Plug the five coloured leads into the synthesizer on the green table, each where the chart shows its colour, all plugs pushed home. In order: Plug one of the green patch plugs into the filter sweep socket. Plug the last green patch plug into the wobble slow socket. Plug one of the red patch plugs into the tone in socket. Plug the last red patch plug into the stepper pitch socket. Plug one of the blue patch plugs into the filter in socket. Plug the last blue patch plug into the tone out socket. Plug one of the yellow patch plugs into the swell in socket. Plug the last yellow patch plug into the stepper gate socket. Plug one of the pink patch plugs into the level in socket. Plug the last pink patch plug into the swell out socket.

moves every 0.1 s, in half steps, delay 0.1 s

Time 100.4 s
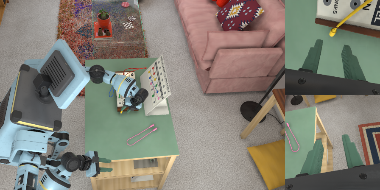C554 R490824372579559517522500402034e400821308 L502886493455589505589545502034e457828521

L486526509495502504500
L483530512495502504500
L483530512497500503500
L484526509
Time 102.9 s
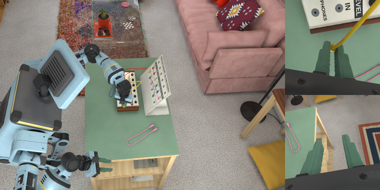C554 R490824372579559517522500402034e400821308 L502878497514599504594488467009e446813555

L508478498504518465500
L504440499501508485500e486464509
L502406499e484450503
L498386501e486444494
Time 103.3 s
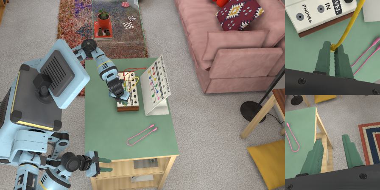C554 R490824372579559517522500402034e400820308 L503866497531595503587473459009e442806558

L494376514502504499500
L487372540508512498500
L477386574513520494500
L468406605516528491500
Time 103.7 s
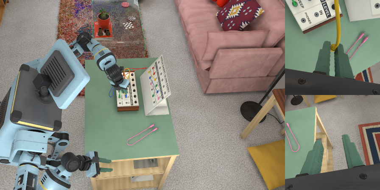C554 R490825372579559517522500402034e400820308 L500840505533594505583473450009e434796563

L463436623520532490500
L463468629524532490500e427526580
L463496627527532492500e422542579
L465518627527532493500e414544573
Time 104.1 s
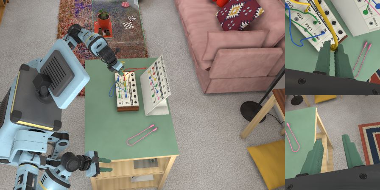C554 R490824372579559517522500402034e400820308 L494830529542590510568476430009e421797577

L463542627530532495500e410552566
L463568627530530495500e404562560
L467594620528528495500
L470608604526524496500
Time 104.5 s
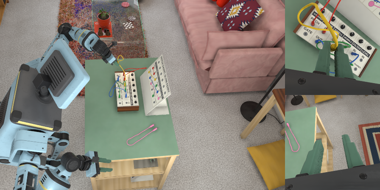C554 R490824372579559517522500402034e400820308 L486842557549585518548490413009e401809592

L479612572520516498500
L490612535511508501500
L497604509504504501500
L499588503
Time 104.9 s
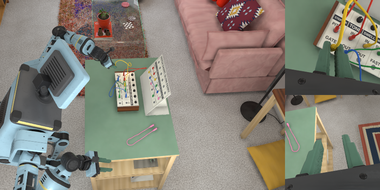C554 R490824372579559517522500402034e400820308 L482866570552582522538501408009e387822598

L500562500
L500534500
L500514500
L500504500
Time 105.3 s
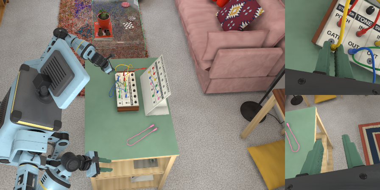C554 R490824372579559517522500402034e400820308 L482878570553582522538501407009e387825598

hold
hold
L504502501
L508504504
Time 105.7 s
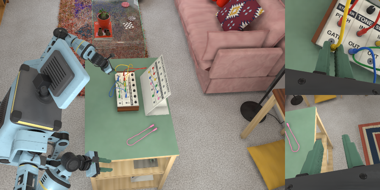C554 R490824372579559517522500402034e400820308 L482878570553582522538501407009e387825598

L513508507e512494498
L516512505e516494497
L514512504e512496498
L508514504
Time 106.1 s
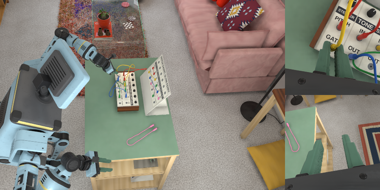C554 R490825372579559517521500402034e400820308 L485880571552582522538501408009e389824598

L503512501
L500514500
L500514500
L500514500
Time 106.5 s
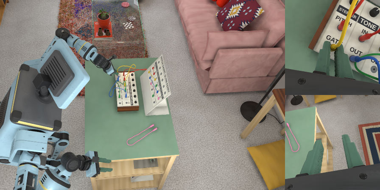C554 R490824372579559517522500402034e400820308 L486883571553582522538501407009e390825597

L500510500
L500512500
L500514500
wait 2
L500508500
L500502500
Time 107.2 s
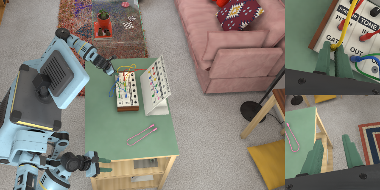C554 R490824372579559517522500402034e400820308 L486883571553581523538501408009e390825597

L500496500
L500492500
L503492501
L503498503
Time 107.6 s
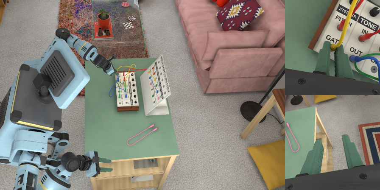C554 R490824372579559517521500402034e400820308 L486882571553582522538501407009e390825597

L503502501
L502504499
L500508500
L500512500
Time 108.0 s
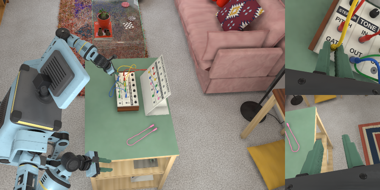C554 R490824372579559517522500402034e400820308 L486883572553582522538501408009e391825597

L500514500
L498514501
L497512499
hold
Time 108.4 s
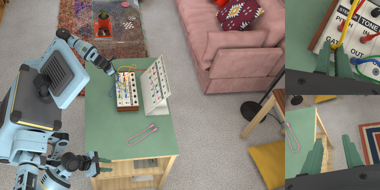C554 R490824372579559517522500402034e400820308 L487885572553582523538501407009e391825597

hold
hold
L497510499
L497516499
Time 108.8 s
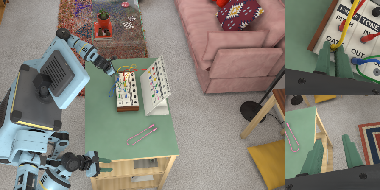C554 R490824372579559517522500402034e400820308 L487885572553582523538501408009e391826597

L497520499
L497526499
L497528499
L497528499
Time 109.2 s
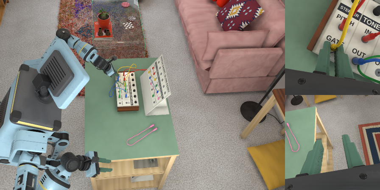C554 R490824372579559517522500402034e400820308 L486887572554581523538501408009e391826597

hold
hold
L497524499497500505500
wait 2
L497514499
L497506499
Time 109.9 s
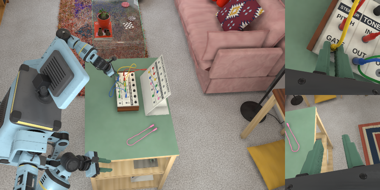C554 R490825372579559517521500402034e400820308 L486887572554581523538501408009e391826597

L497504499
L497504499499500503513
hold
hold
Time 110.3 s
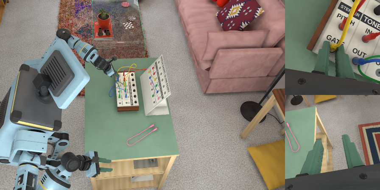C554 R490824372579559517521500402034e400820308 L486887572553582523538501408019e391826597

hold
hold
hold
L496492499
L491482497
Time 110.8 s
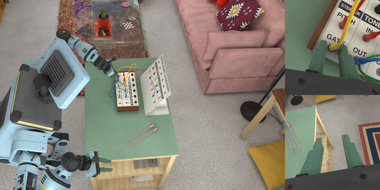C554 R490824372579559517522500402034e400820308 L486887572553582522538501408022e391826597

L483470493
L480464490
R504500505 L481458491497496499500
R509500514500498500500 L482452491495492497500
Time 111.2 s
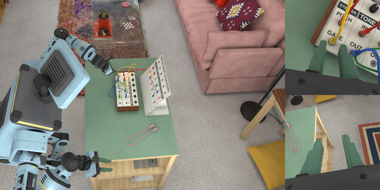C554 R490824372579559517521500402034e400820308 L482880570553582522538500408022e388826598

R520500536500496500500 L485432492487480492500
R533500559500494500500 L487410492476468484512
R546500580501490502500e642558550 L486390490464456480500
R555500596501488502500e643546566 L487378492457446476500
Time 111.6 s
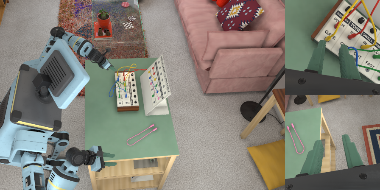C554 R495824382578559520525500403034e415828311 L479863568556580522554484417032e384824598

R558500603500488500500 L486372490452442473500e491474497
R558504605500488500500 L486374490450442474500e499476498
R558514605500488500500 L488386489448444475500
R558530605500488500500 L488410489446444475500
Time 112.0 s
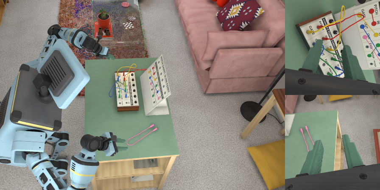C554 R510826407575560529536500407034e448837332 L475833566563576518576445466034e382819598

R558552603500488500500 L486442490446444475500
R558572603500486500500e544536568 L486470490444446476500
R560594603500486500500e535538564 L487488492442448476500
R560608603500488500500e529544566 L488498489441448479500
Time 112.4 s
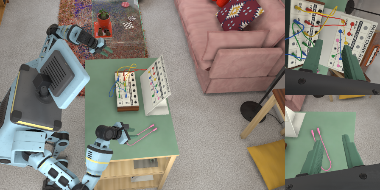C554 R521838427571561535544500410034e457842344 L473824564569571515569430517034e380818598

R560614603500488500500 L486502490439450479500
R560616603500486500500 L486500490437452480500
R558616603500486500500 L487500492435452481500
R557614601500488500500 L487502492434452483500
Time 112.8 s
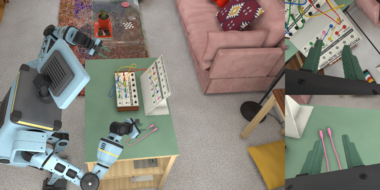C554 R534862450567562541552500415034e464852360 L470824561574566510542442570034e374821599

R555606596502488499500 L486500490434454483500
R551596587502490499500 L488500489436458484500
R539574563500492500500 L489500491444464488500
R525554538 L491500492455472491500
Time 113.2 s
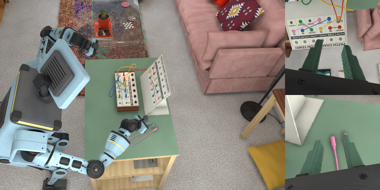C554 R546884471563562546559500419034e466860381 L467825559579561505508481598034e368824599

R513532515502498499500 L494500495471484494500
R505518503 L497500499487492498500
L497500499496496499500
L499500498
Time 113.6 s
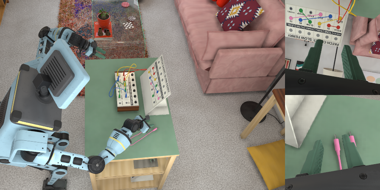C554 R548890474562562548560500420034e466861388 L466824559581559503496500600034e365825599

hold
hold
R504508501500500500489
R509518501
R510530505
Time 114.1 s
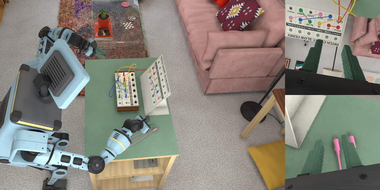C554 R548891474563562548560500420024e466862388 L466824558581559503496500600034e365825599

R511536507
R508536504
R504530499
R502522499 L500500500
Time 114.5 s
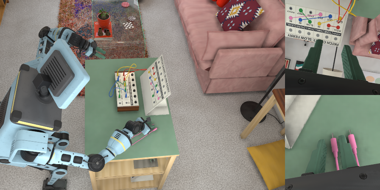C554 R551898475562562548560500420023e465864391 L466824558581559503496500600034e365825599

R500514500
hold
R500504500
R500504500498502501477
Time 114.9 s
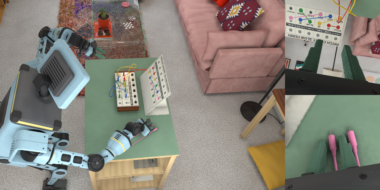C554 R551900475563561548560500420023e464865392 L466824558581559503496500600034e365825599

hold
hold
R503504497500500500500
hold
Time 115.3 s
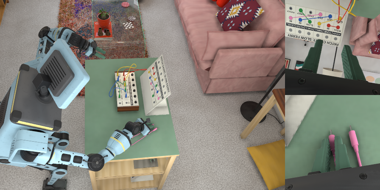C554 R550900476563562547560500420010e464865392 L466824559581559503496500600034e365825599

hold
R501496497
R501482497
R499450498e513472488
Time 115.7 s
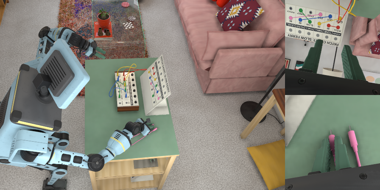C554 R551900475563562547560500420009e464865392 L466825559581559503496500600034e365825599

R496420499495496497500e518460484
R485394499487488492500e521450479
R470378499477478486500
R454368500464466478500
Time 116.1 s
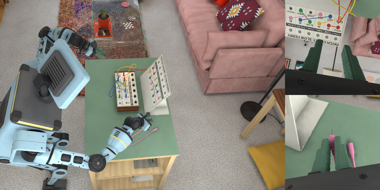C554 R548881475563562547565492424009e468857388 L466824559581559503496500600034e365825599

R442370502451454471500
R437384505446448469500
R435402508444444468500
R438434511443442466500
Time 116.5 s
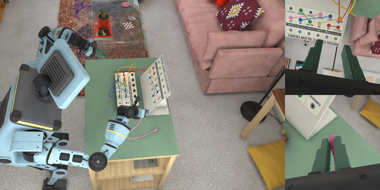C554 R536854476561565545579454459009e472840383 L466824558581559503496500600034e365825599

R442464516443442466500
R446486521444442468500
R447496525445440467500
R451500530446440469500
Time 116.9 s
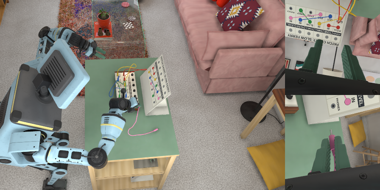C554 R524847479558569543569430519009e473827382 L466825559581559503496500600034e365825599

R454500533446440469500
R457500537448438468500
R458502540449436470500
R461500544449436470500
